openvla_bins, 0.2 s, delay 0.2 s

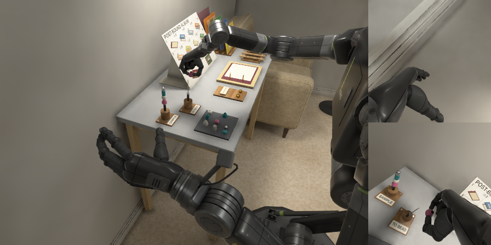R 30 -203 1040, 1 79 61, -90 -26 35, 8, tips 18 31 107, 18 62 108, 6 45 64, -10 42 57, -22 42 51. L -103 22 487, -41 -61 68, 86 -2 50, 96, tips 15 12 123, 21 -106 124, 4 -106 125, -13 -107 122, -28 -104 102. Base. Camera 662, -2 -77 -64

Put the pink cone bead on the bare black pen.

127 128 127 128 128 128 0 128 128 128 128 128 128 128 128 128 128 128 128 128 128 128 128 128 128 128 128 128 255 128 128 128 128 128 128 128 128 128 128 128 128 128 128 128 128 128 128
